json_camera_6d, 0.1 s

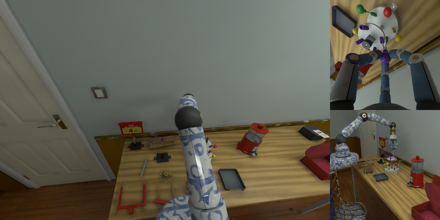R 222 143 836, 32 83 47, -12 -45 88, 17, tips 0 -15 145, 14 9 145, -15 9 145. Base. Camera 845, 0 -80 -59
{"arm": {"position": [0.222, 0.143, 0.836], "rotation": [-0.939, 0.340, 0.043, -0.123, -0.451, 0.884], "gripper": 0.017, "thumb": [0.000, -0.015, 0.145], "index": [0.014, 0.009, 0.145], "middle": [-0.015, 0.009, 0.145]}, "base": [0.000, 0.000, 0.000]}

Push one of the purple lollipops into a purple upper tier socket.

{"arm": {"position": [0.227, 0.154, 0.840], "rotation": [-0.940, 0.339, 0.042, -0.122, -0.448, 0.886], "gripper": 0.022, "thumb": [0.000, 0.013, 0.126], "index": [-0.019, -0.011, 0.116], "middle": [0.019, -0.011, 0.116]}, "base": [0.000, 0.000, 0.000]}
